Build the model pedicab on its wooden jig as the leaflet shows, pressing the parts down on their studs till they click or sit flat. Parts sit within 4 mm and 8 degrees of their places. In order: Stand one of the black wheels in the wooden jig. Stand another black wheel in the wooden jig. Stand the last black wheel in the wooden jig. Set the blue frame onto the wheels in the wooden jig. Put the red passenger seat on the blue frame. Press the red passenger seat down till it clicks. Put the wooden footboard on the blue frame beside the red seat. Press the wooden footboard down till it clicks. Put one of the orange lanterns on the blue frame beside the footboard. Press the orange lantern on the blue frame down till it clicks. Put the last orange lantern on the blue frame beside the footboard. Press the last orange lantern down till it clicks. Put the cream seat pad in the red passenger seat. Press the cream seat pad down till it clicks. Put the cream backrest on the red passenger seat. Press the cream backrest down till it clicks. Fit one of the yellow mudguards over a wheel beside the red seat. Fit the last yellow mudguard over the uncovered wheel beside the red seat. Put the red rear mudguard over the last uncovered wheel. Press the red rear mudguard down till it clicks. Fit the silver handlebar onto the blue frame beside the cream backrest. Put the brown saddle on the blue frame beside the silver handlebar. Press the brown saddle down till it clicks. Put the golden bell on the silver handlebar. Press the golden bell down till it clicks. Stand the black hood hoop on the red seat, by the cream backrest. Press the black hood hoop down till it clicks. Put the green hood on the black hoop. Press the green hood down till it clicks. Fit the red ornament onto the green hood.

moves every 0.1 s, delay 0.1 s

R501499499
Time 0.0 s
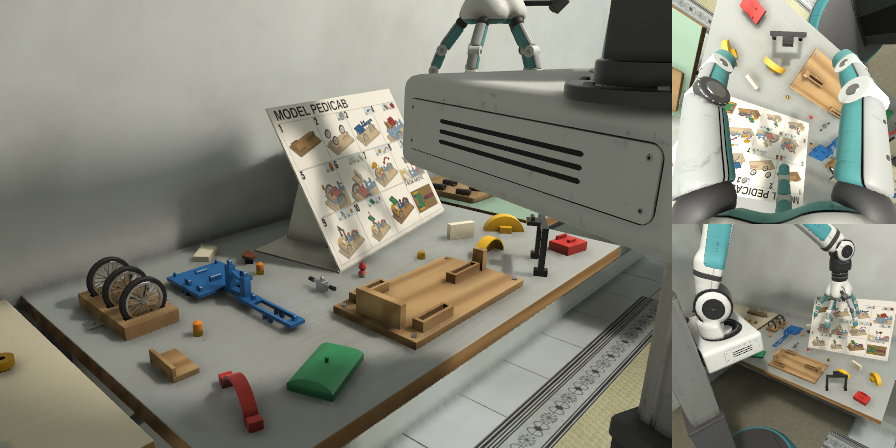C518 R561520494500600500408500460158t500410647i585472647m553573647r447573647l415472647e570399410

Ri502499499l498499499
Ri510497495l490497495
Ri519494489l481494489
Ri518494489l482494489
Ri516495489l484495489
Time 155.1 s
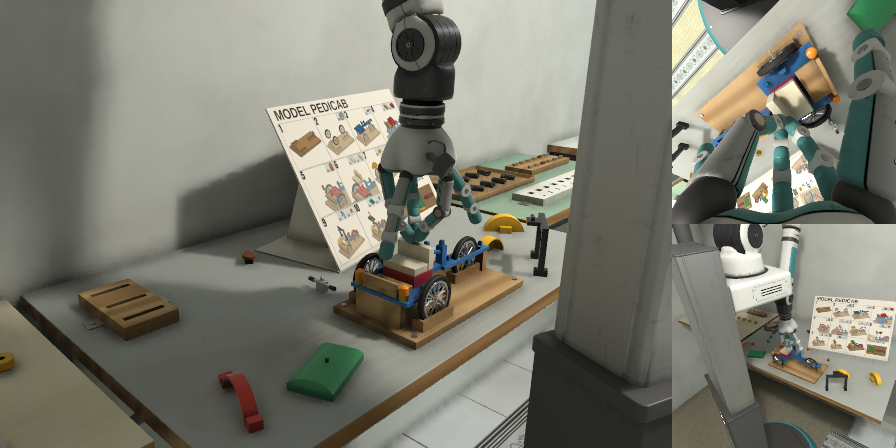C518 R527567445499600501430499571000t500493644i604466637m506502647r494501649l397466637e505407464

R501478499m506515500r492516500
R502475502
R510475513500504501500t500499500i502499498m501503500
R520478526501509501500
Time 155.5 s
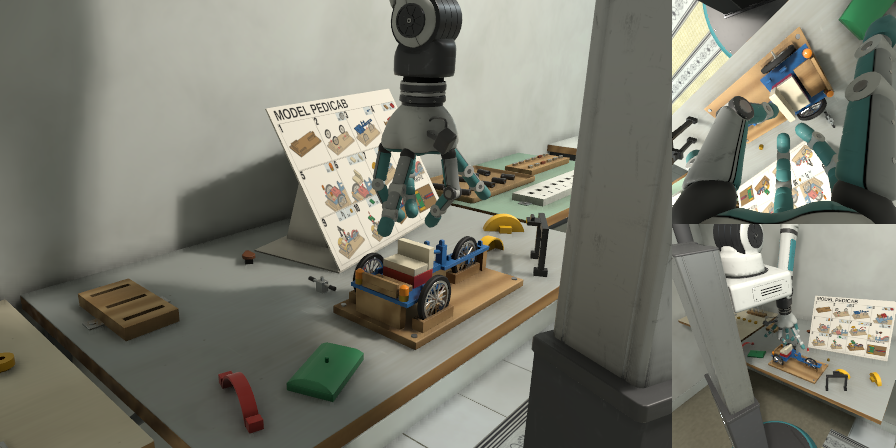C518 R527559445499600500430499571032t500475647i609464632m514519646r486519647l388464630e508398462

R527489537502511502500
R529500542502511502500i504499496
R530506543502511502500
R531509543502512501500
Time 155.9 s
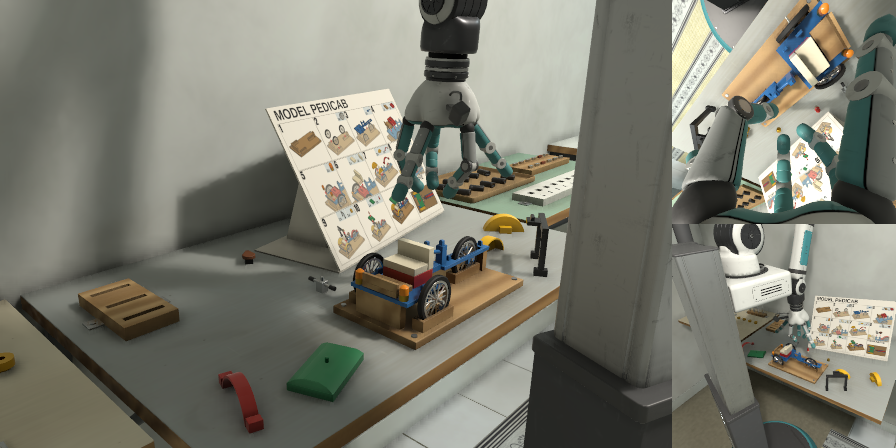C518 R537554460496600502441496581034t500475647i610464632m515520647r485520647l387464629e530391476

R531510543502512501500i503499497
R530510544503512501500
R530511544503512501500
R530511544502512500500i504499496
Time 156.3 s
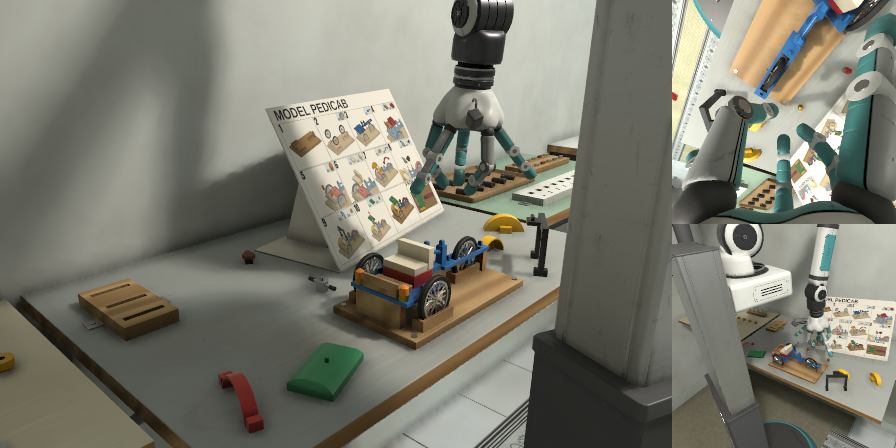C518 R550558479495600506457493590034t500475647i610464632m515520647r485520647l387464629e552394486

R531510544502512499500
R530510544502512499500
R530511544502512498500
R530511544501512498500
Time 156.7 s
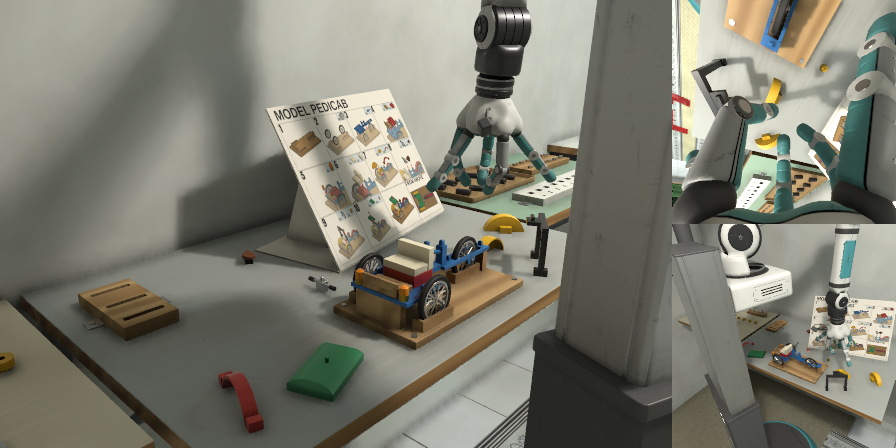C518 R564563499496600509474490596034t500475647i611464631m515520647r485520647l387464629e566399490

R529510543501512498500
R528511542502511499500
R525511537502510499500
R522511531501509500500
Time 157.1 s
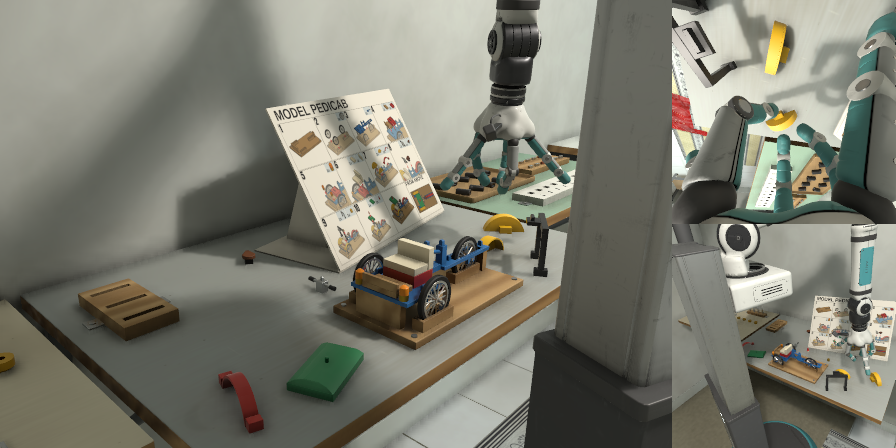C518 R576568518500599511491489599034t500475647i611464631m515520647r485520647l387464629e575405493

R515508520501506501500
R508504509501503502500
R504501503501501504500
R503501503501500505500
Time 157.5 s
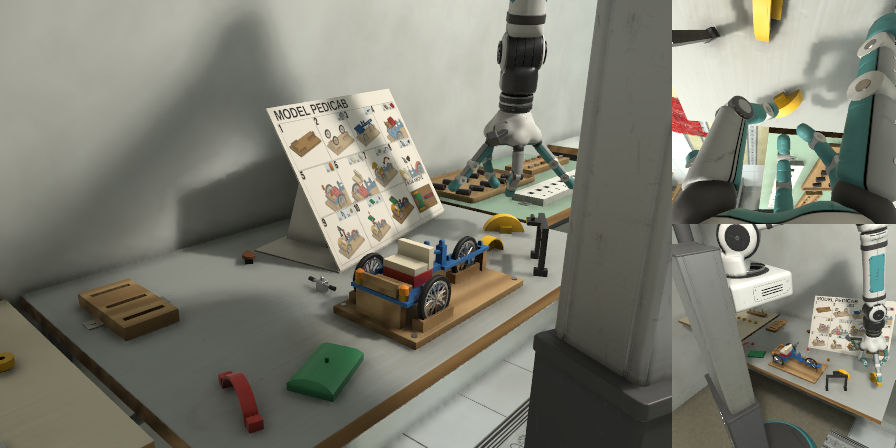C518 R583572527501599511500489599034t500475647i611464631m515520647r485520647l387464629e579411494

R504502503502500506500
R504504504502501507500
R507509509502503509500
R510514514503504510500
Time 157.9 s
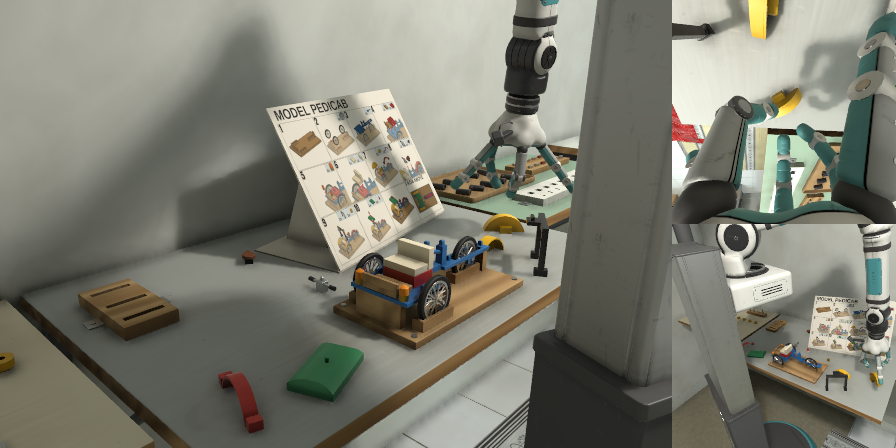C518 R584573529495599512502488599034t500475647i611464631m515520647r485520647l387464629e583413494

R508517510502503507500
R504518504501502503500
R501512501
R500504500500501500500
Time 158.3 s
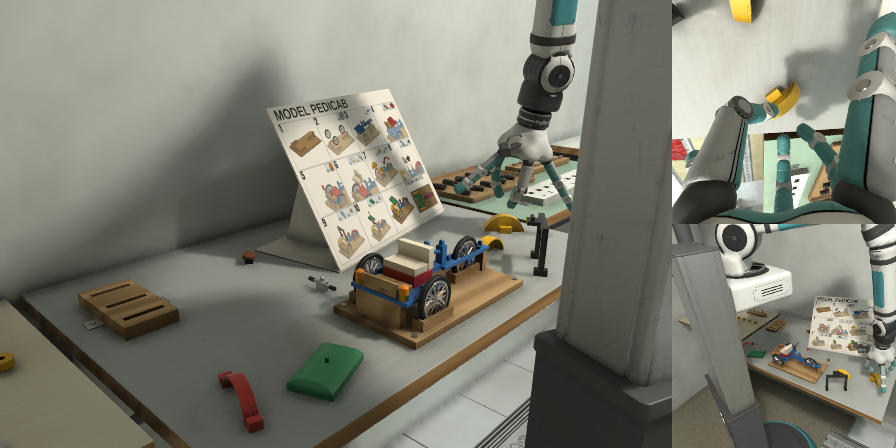C518 R587580533485598515508486599034t500475647i611464631m515520647r485520647l387464629e589421495

R500499499
hold
hold
hold
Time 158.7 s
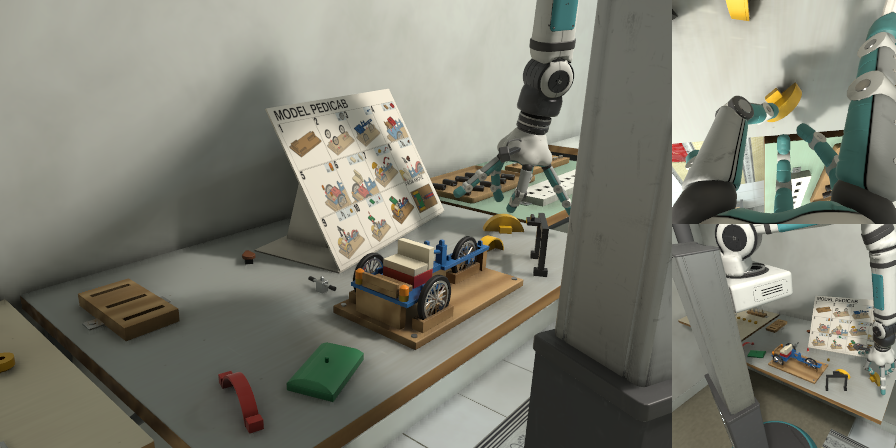C518 R587581533485598515509486599034t500475647i611464631m515520647r485520647l387464629e589423495

R499499499
R499499498
hold
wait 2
R500504500
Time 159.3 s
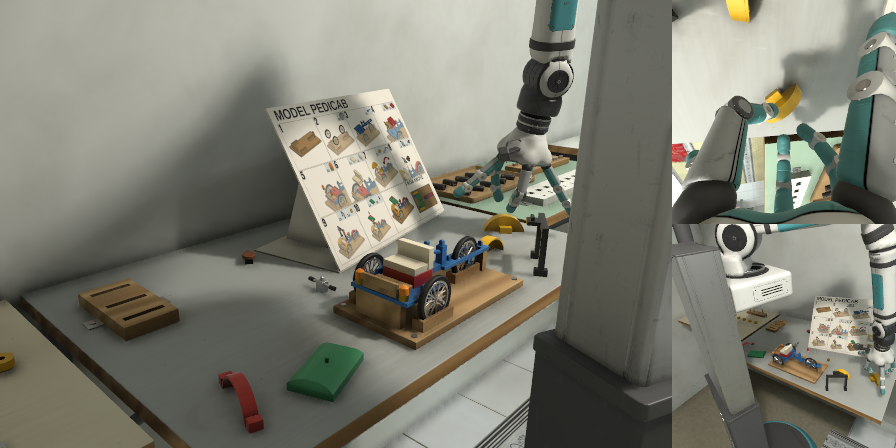C518 R587581533485598515509486599034t500475647i611464631m515520647r485520647l387464629e589422495

R501509501
R501512500
R501512500
R500510498
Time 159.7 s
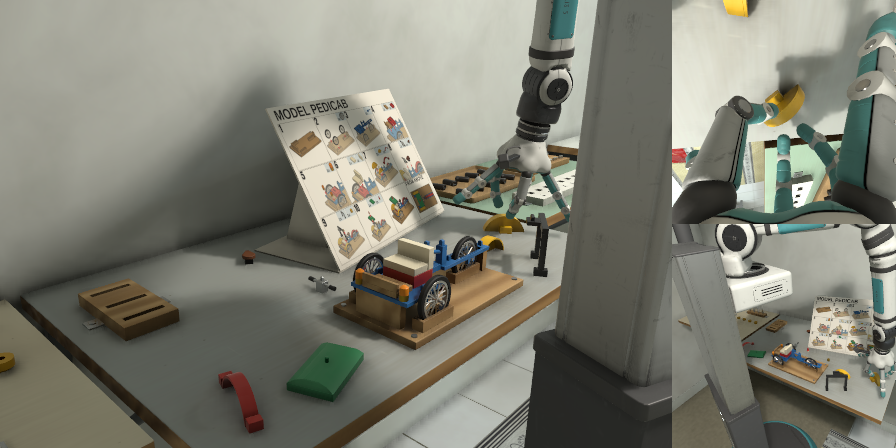C518 R587586533485598515509487599034t500475647i611464631m515520647r485520647l387464629e590426496

R500506499
R500503499
hold
hold
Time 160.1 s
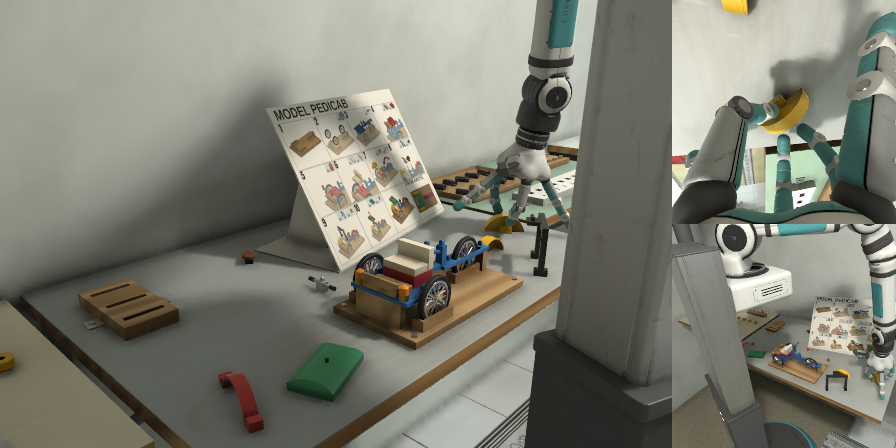C518 R587588533485598515509486599034t500475647i611464631m515520647r485520647l387464629e590429496

Rt500502500i502499498m499498500r501499500
Rt500505500m497496500r503496500
Rm497496500
Rt500505500m497496500r503496500
Rt500505500m497496500r503496500
Rt500502499m499498499r501499499
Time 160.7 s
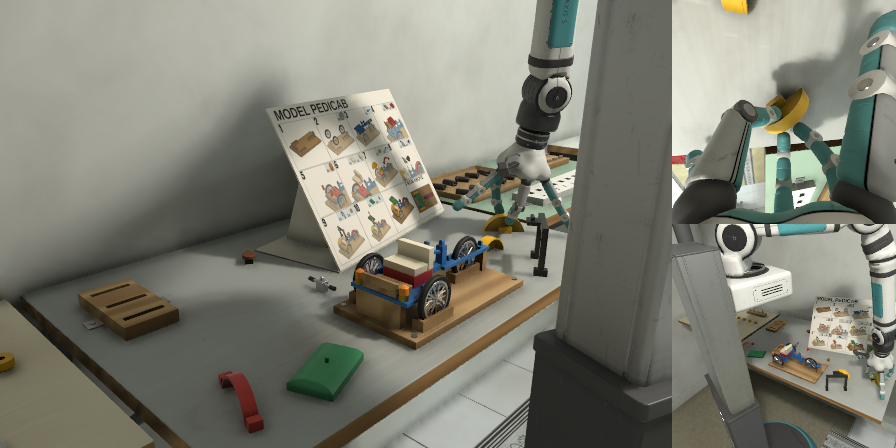C518 R587588533485598515509486599023t500481647i612464630m512516647r488516647l387464629e590429496

Rt500504498i499500501m497496498r503496498l502500501
Rt500506497i495501504m497495497r504495497l506502505
Rt500506497i493502506r503496498l508503507
Rt500506497i493502506r502496498l506502505
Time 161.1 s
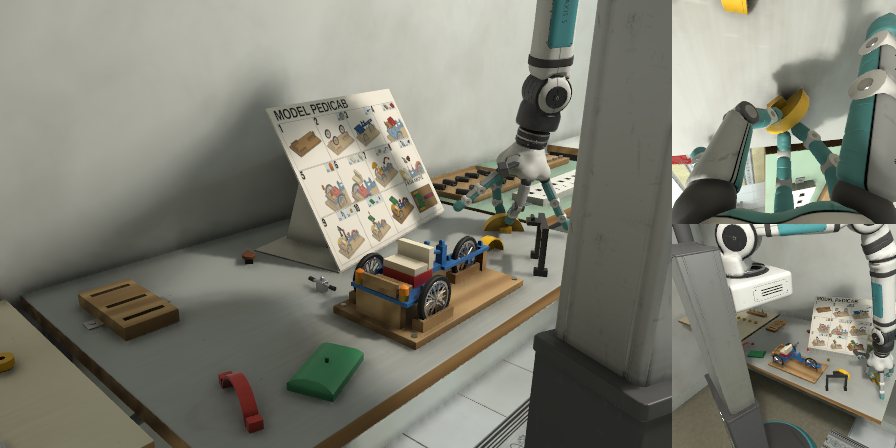C518 R587588533485598515509486599019t500483646i609464633m510514646r490514646l394465635e590429496

Rt500506497i494502505l504501503
Ri494502504
hold
R499497498
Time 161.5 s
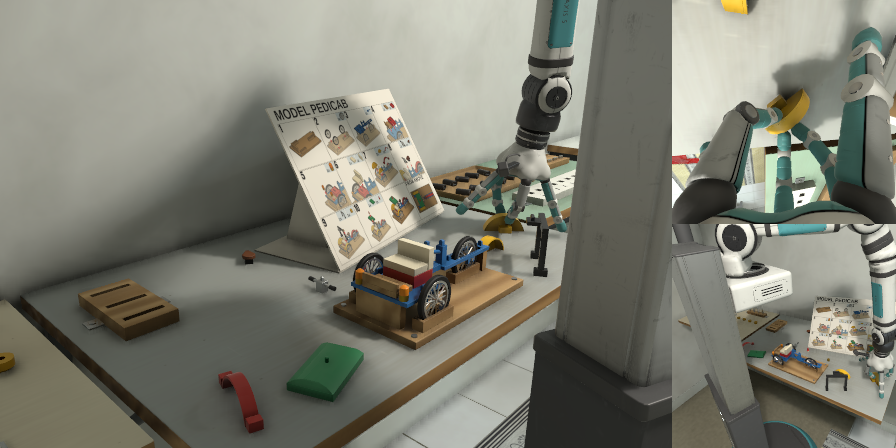C518 R587588533485598515509486599019t500483646i601467639m510514646r490514646l400467640e590429496

R498486497500499500500i495502503l500500499
R496475495500498499500i494502504
R492475490499497495500
R488482486498496491500i496502502r501495498
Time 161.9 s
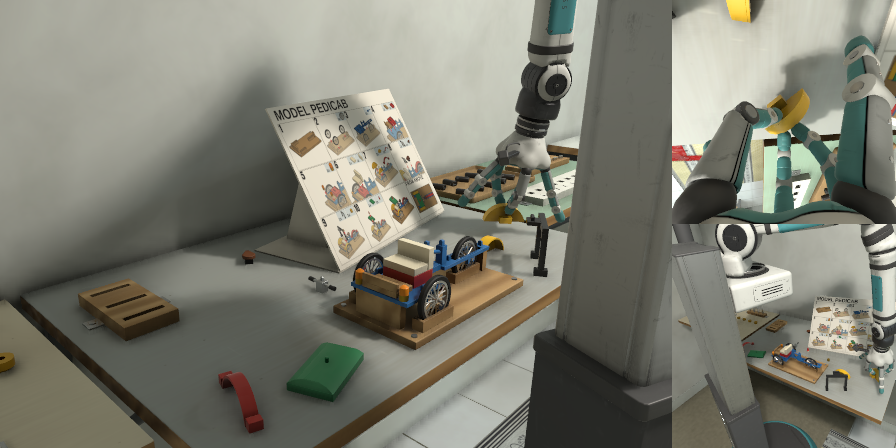C518 R586582532487598514507486599019t500483646i596469642m510514646r490514646l404469642e589424495

R490490489499497491500
R494495493499498494500
R497497494499499496500i497501501
R498498495499500496500
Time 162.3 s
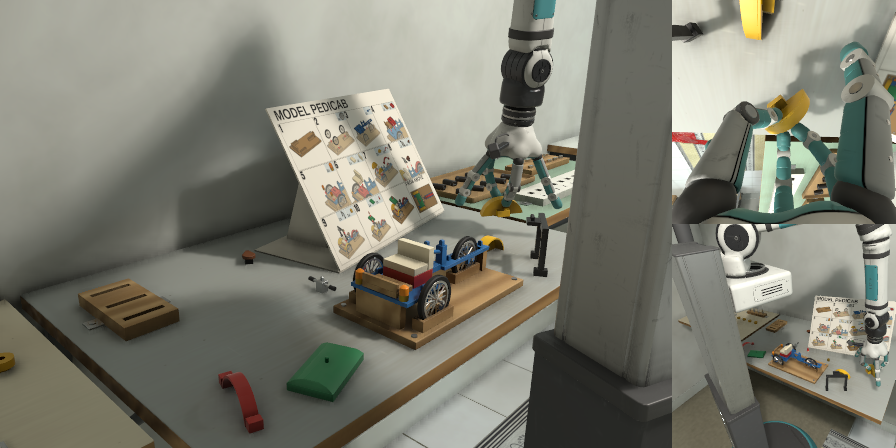C518 R583578529497599512501488599019t500483646i592470644m510514646r489514646l405469643e582417496

R497498496499500497500
R496497495499499498500
R491494489499497498500m499495498
R484491481498495498500
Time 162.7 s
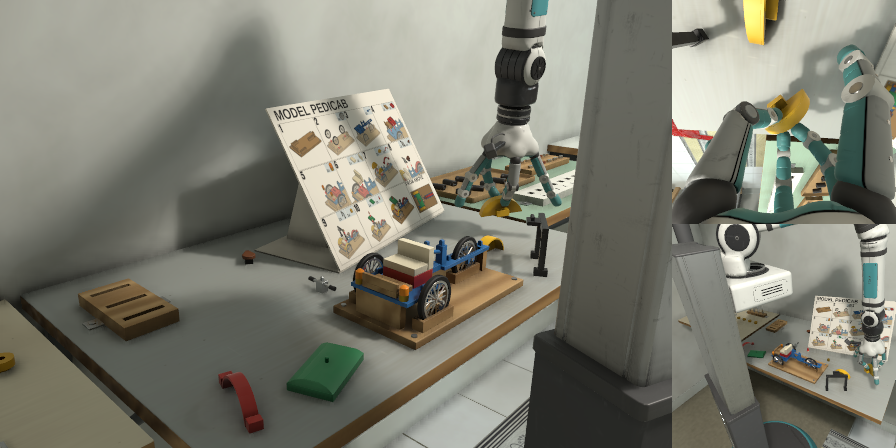C518 R581577527500599512500488599019t500483646i590471645m510514646r489514646l405469643e579416496

R476489472498492499500
R470488464499490500500
R470489464500490502500e480486496
R473491466501492504500
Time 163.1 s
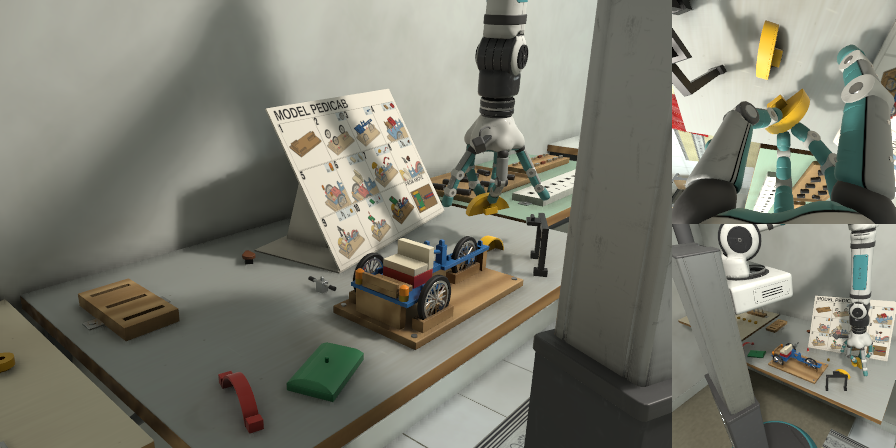C518 R570573515502600509487492599019t500483646i590471645m510514646r489514646l405469643e571410494

R471493466501491506500
R462494455499488508500
R454488449499486508500
R454487448498486507500
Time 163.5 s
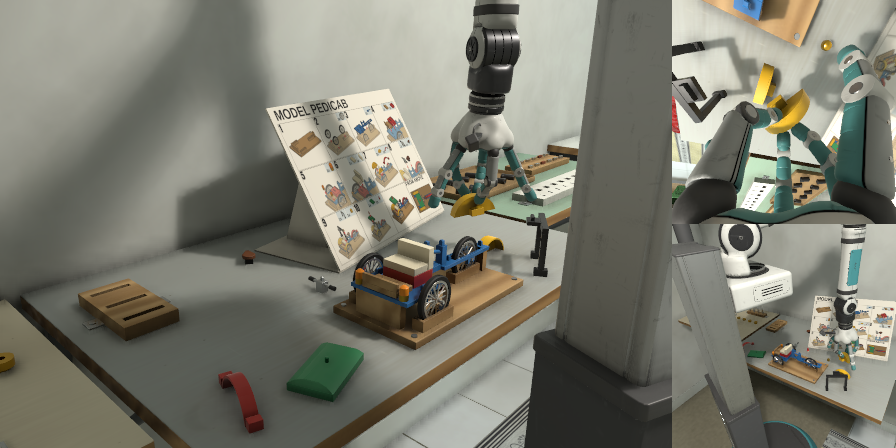C518 R560569503496600509476490597019t500483646i590471645m510514646r489514646l405469643e564406493

R462488456498488505500
R467490460498489505500
R467490461498489505500
R467490461498489504500
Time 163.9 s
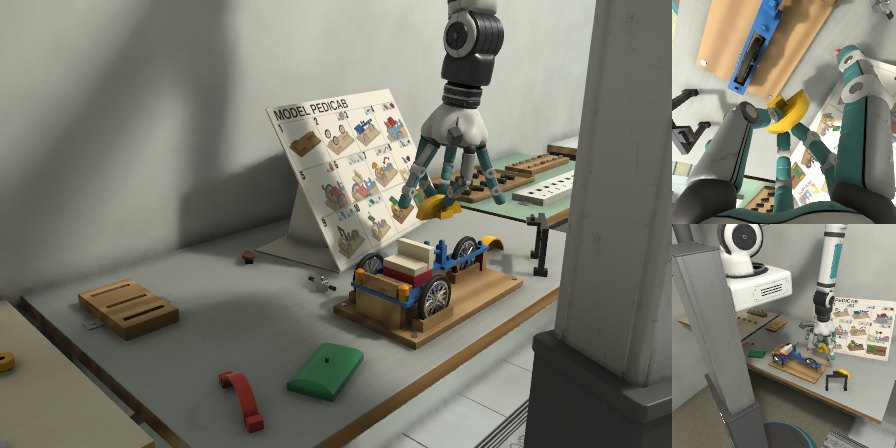C518 R542564483487599505459490591019t500483646i590471645m510514646r489514646l405469643e550401489

R467490461498489503500
R466491460498489503500
R466492460499488503500
R467495460499489502500
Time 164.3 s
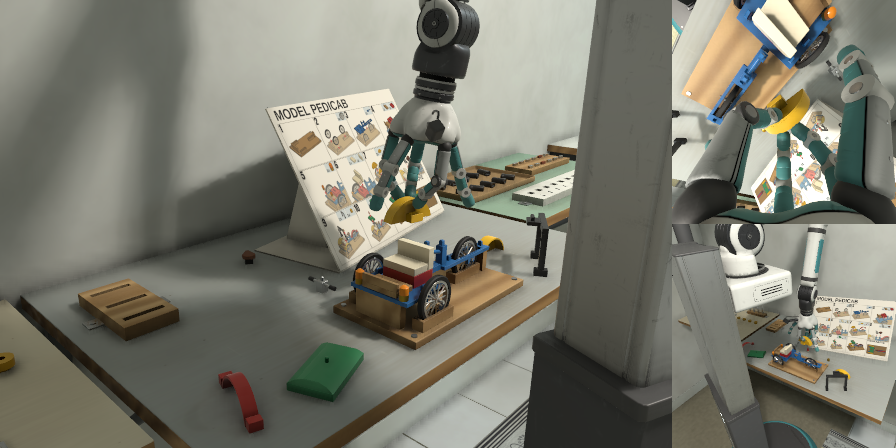C518 R527560466483599499445491583019t500483646i590471645m510514646r489514646l405469643e533398481

R470500464499490502500
R476507471499491501500
R484514480499493501500
R493518490
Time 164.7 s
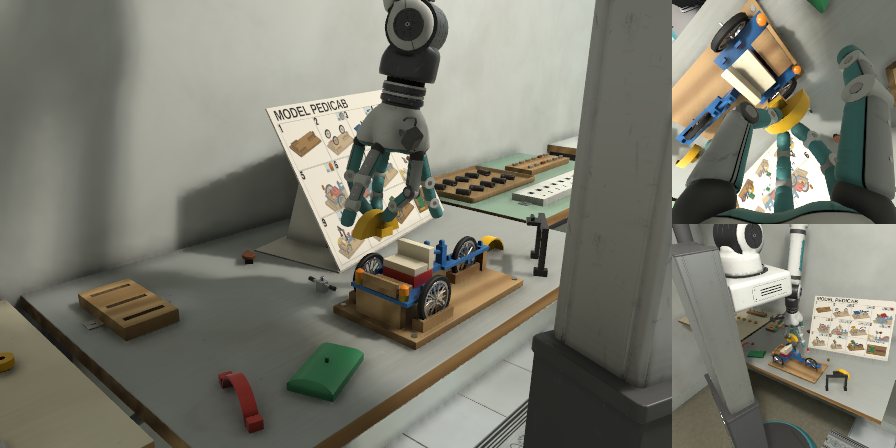C518 R514562452482598496434491574019t500483646i590471645m510514646r489514646l405469643e514400469

R499516497500498501500t500507496m500496498r500495498
R501508500
R501502500
hold
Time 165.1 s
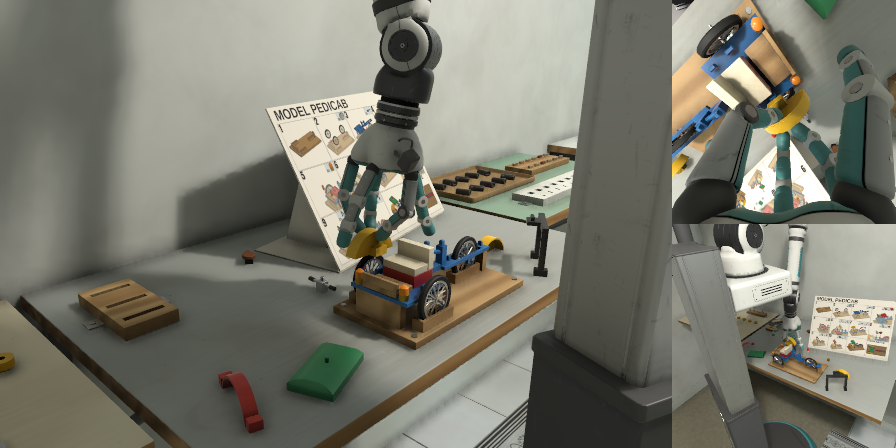C518 R513568450481598495432490572019t500483646i590471645m510514646r489514646l405469643e509407469

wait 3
R502499500
R503499500
R502499500
hold
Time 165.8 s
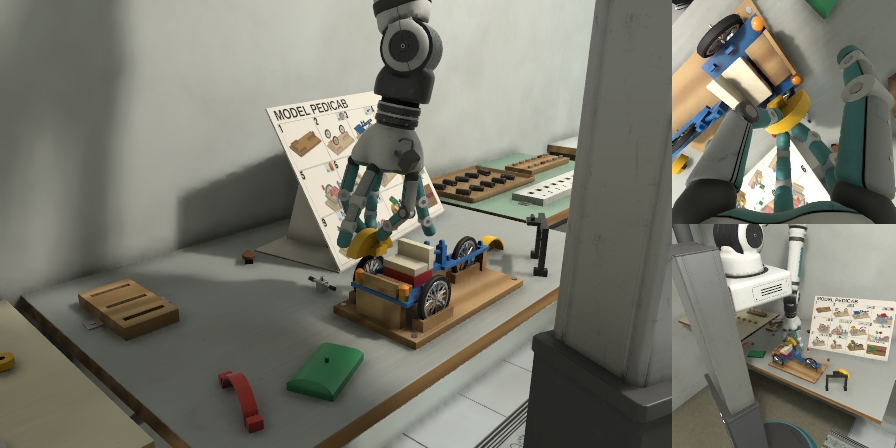C518 R513568451481598495432490572019t500483646i590471645m510514646r489514646l405469643e510407469

hold
R501505500501499499500
R501511500502498499500
R502510500502499499500
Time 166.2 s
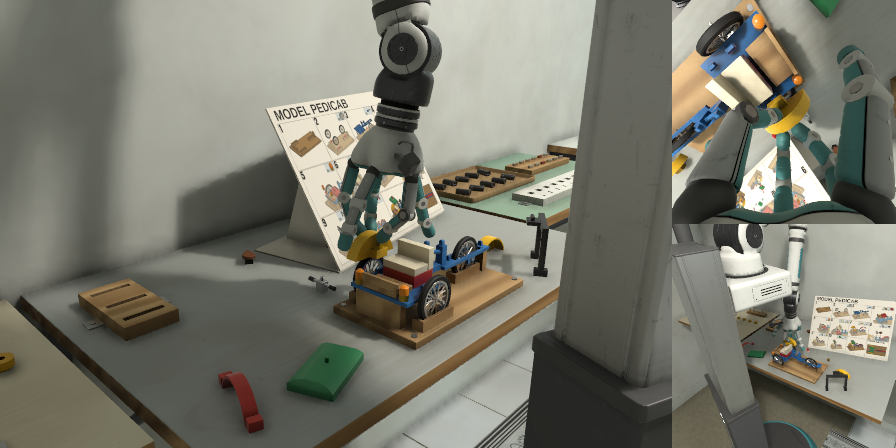C518 R513569451482598496431490572019t500483646i590471645m510514646r489514646l405469643e509408469

R502506500
R501503500t500507497m500496499r502496498
hold
hold
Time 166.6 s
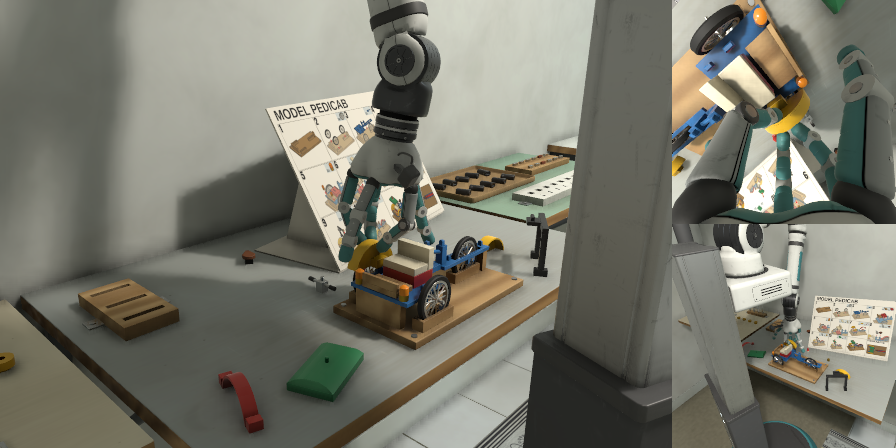C518 R513572451483598497430490571019t500483646i590471645m511514646r489514646l405469643e507411469

hold
R502500500499501501500
R502502500
R502504499499501500500
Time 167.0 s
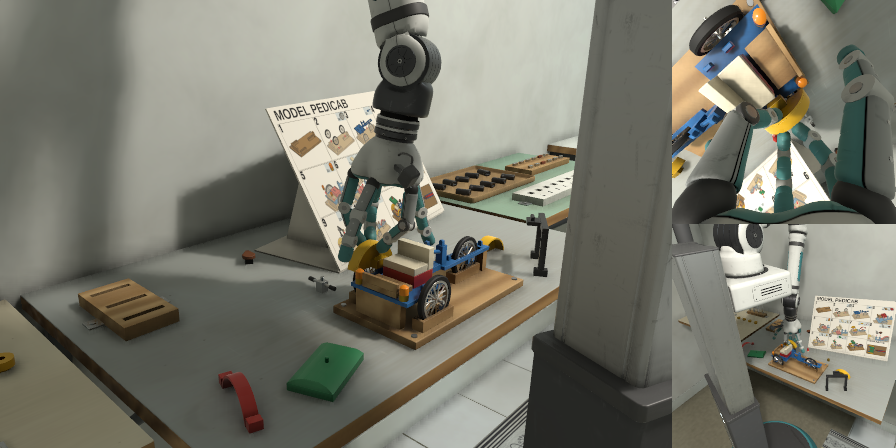C518 R513572451482598497431490572019t500483646i590471645m511514646r490514646l405469643e508412469

R501504499
hold
R501500500
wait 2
R501502500
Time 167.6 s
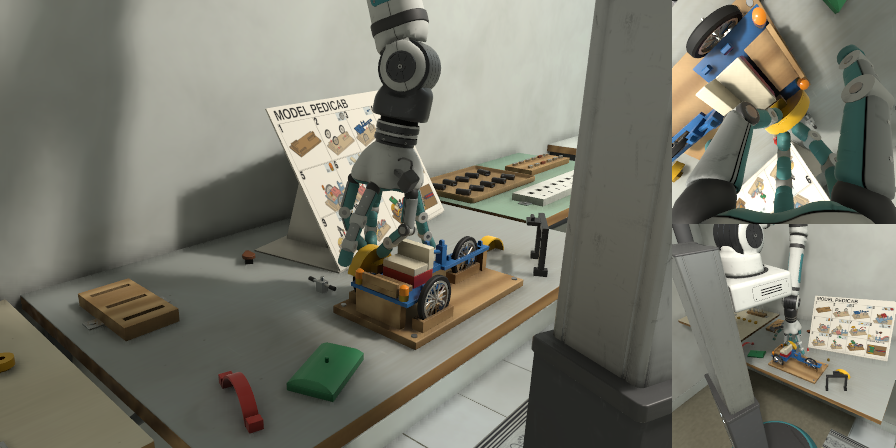C518 R513574451482598496431491572019t500483646i590471645m511514646r490514646l405469643e508413470

R501504500
hold
hold
hold
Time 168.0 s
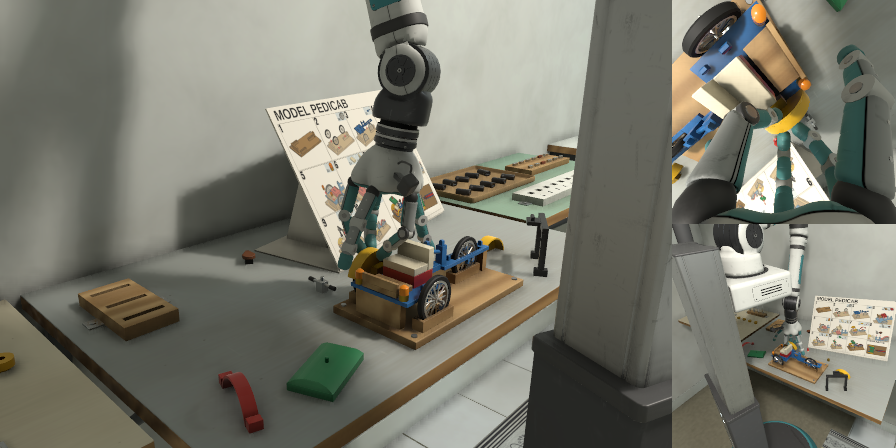C518 R513575451482598496431491572019t500483646i590471645m511514646r490514646l405469643e507415470

Rt500503498m499498499r500497499l498499499
Rt500499500m500499500r500499500l499500500
Rm500501500r500501500
Rm501501500r499501500
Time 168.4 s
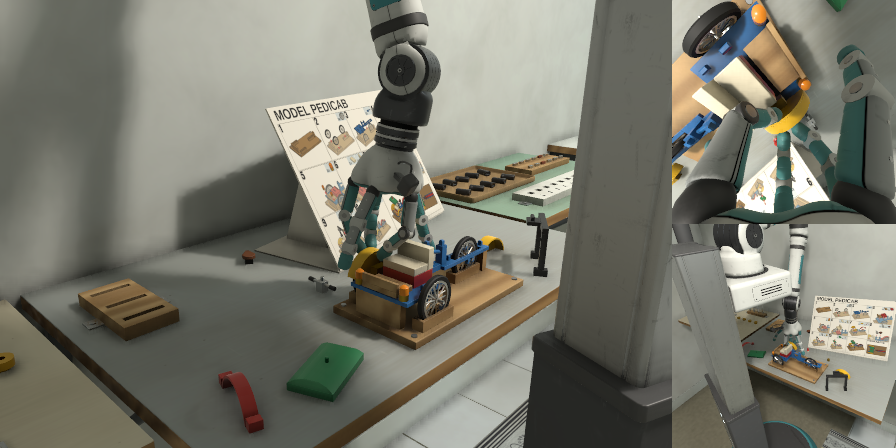C518 R513575451482598496431491572020t500482646i590471645m511514646r489514646l405469643e507415470

Rt500500499m501501500r499501500
R501500499t500499500i501499499m501501500r499501500l498499499
Ri504499498l496498497
Rt500499500
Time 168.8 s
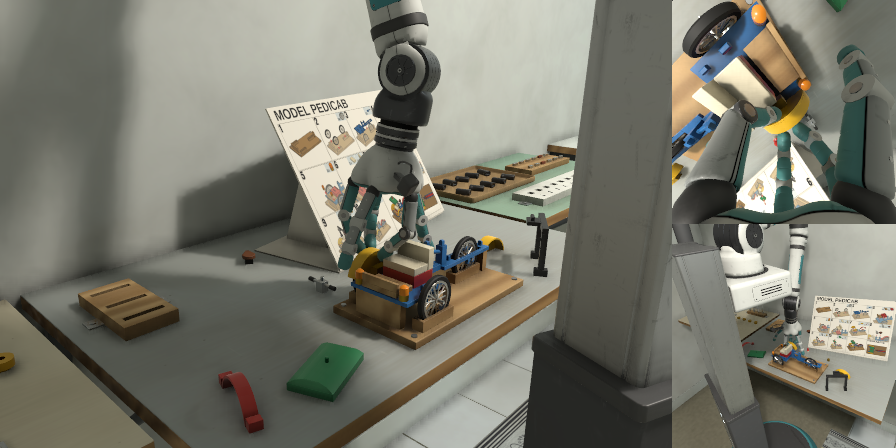C518 R513575451482598496431491572023t500481646i590471645m512516646r489516646l406469644e507415470

Rl497499498
hold
hold
R502492500t500495501m502503500r498502500
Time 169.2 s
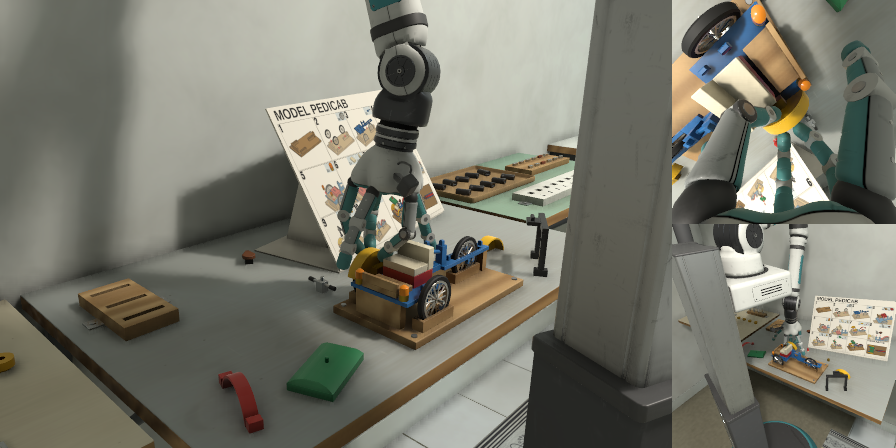C518 R513575451482598496431491572024t500481646i593470643m512516647r488516646l402468641e507415470

R501485500t500493501i510497494m503504500r497504500l493498495
R501479500t500495500i514495491l491497493
R502475500500502500500t500499500i515495490l489497492
R506475506497514499500i510496492l492498493
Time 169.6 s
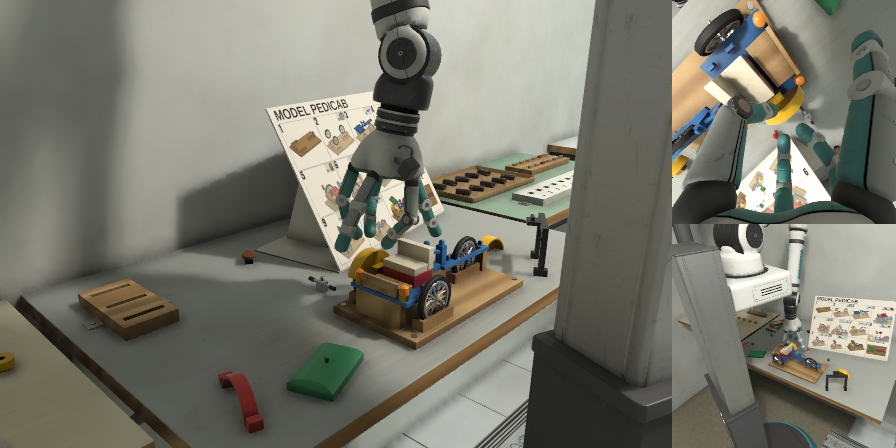C518 R513569451482598496432490572033t500475647i604467637m514519646r486519646l396466637e509409469

R512479513495528497500i506498495l493498494
R517487520495534495500i503499497
R519495522496535494500i503499497
R519500523497535493500l499500499
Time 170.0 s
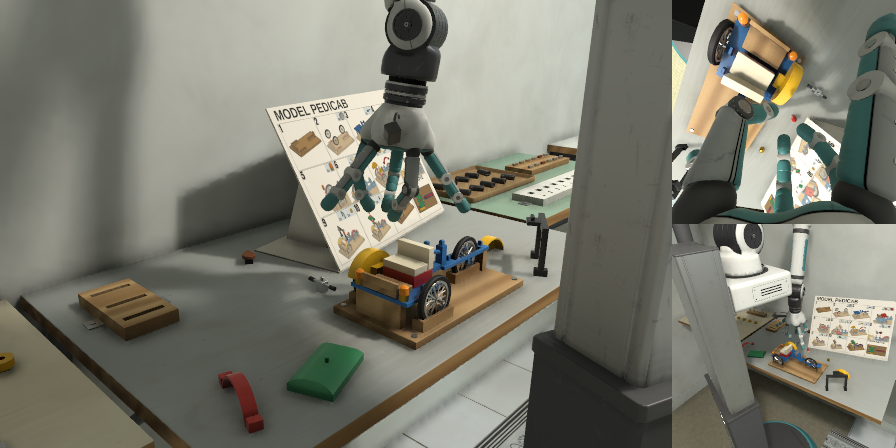C518 R519561458486599497466499594034t500475647i611464631m515520647r485520646l388464630e516399471

R519502523498535493500i503499497
R519503523498535494500
R520504523498534494500
R520505522498534494500l498499498
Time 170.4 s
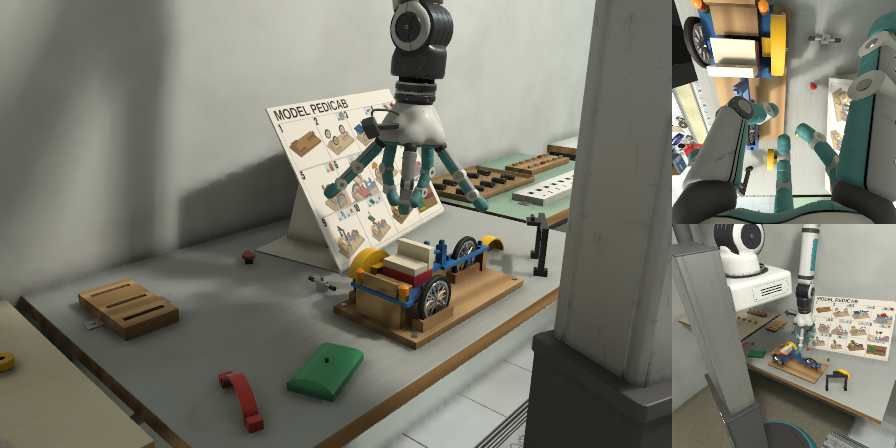C518 R527563468494600498519503598034t500475647i611464631m515520647r485520646l389464631e524398477

R519505522499535495500
R519505523499535495500
R519506524499535495500
R519506523499535496500
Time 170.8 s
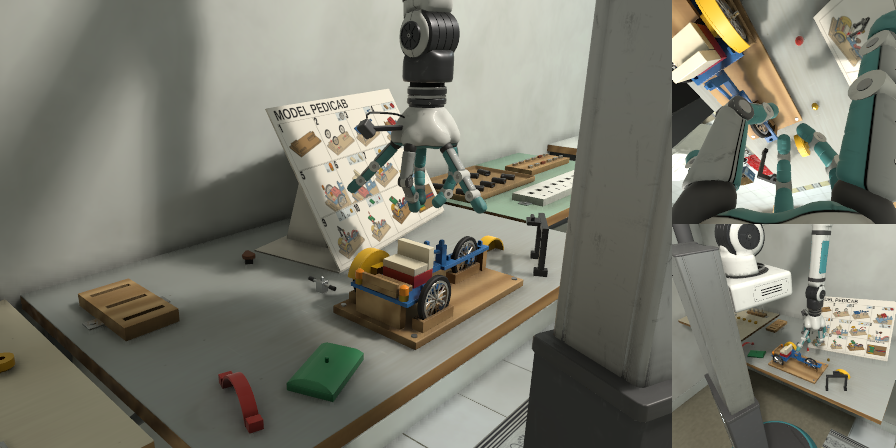C518 R535565478501600496566502575034t500475647i612464630m515520647r485520646l387463629e533400483

R519506523499535497500
R520505523499535498500
R520505522499535498500
R520506521499535498500
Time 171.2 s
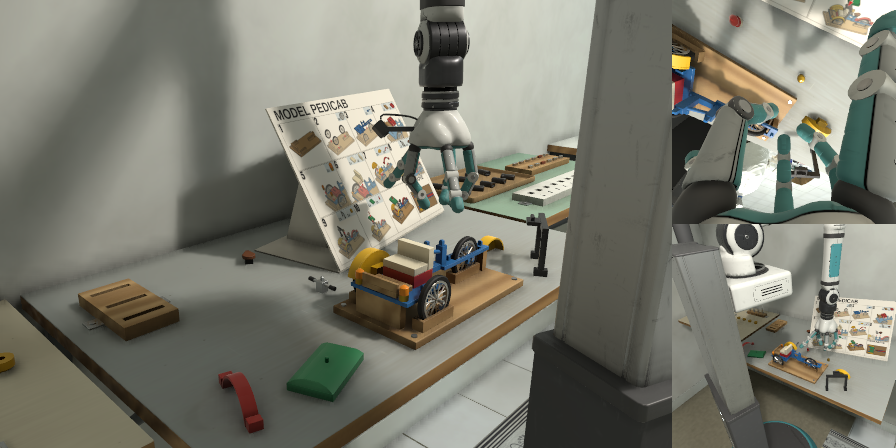C518 R544568488502600493595500531034t500475647i612464630m515520647r485520646l387463629e543403488

R520507521499535497500
R519506522500534495500
R519505522501534495500
R518505521501534494500
